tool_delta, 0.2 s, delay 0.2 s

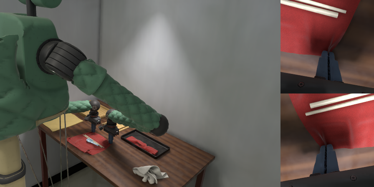R -126 943 1482, 0 100 -1, -75 0 66, 2. L -273 943 1618, 0 100 0, -75 0 67, 2. Base. Camera 957, 3 35 94, 100 -9 0

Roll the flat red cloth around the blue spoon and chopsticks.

R501502501500499500501 L501498501500500500501 B500500500
